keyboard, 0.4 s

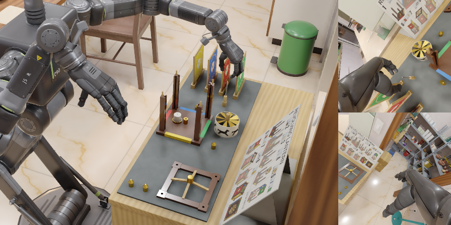R -142 753 911, 0 100 0, 94 0 -35, 96, tips 15 -12 123, 21 106 124, 4 106 125, -13 107 122, -28 104 102. L 276 1092 1578, -5 98 18, -80 -15 58, 36, tips 15 -22 125, 24 -72 126, 6 -73 125, -9 -40 66, -21 -39 59. Base. Camera 2119, 2 64 77, 100 -3 0

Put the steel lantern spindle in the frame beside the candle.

L> d1 f19 w1
